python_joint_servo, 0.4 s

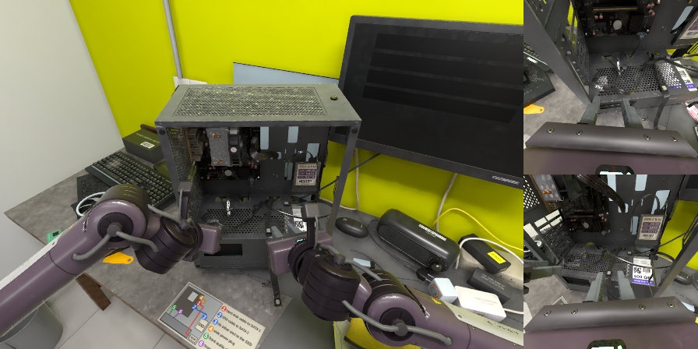R joints 38 47 -64 133 -1 -69 66, 502 -47 246, 85 23 -47, 26 -97 0, 24. L joints 45 41 -44 122 -83 -59 127, 530 127 213, 70 -9 -70, -17 -98 -5, 38. Torso joints 708. Base. Head 0 38. Camera 142 -1 680, 79 0 -61, 0 -100 0
right.servo_j([0.664, 0.824, -1.116, 2.324, -0.022, -1.208, 1.158])
right.gripper.move(0.024)
left.servo_j([0.780, 0.720, -0.760, 2.124, -1.443, -1.022, 2.215])
left.gripper.move(0.038)
torso.move(0.708)
base.move(0.000, 0.000, 0.000)
head.move(-0.001, 0.659)

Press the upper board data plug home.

right.servo_j([0.655, 0.822, -1.102, 2.326, -0.037, -1.209, 1.160])
right.gripper.move(0.016)
left.servo_j([1.237, 0.741, -1.252, 1.996, -1.459, -0.838, 2.562])
left.gripper.move(0.016)
torso.move(0.707)
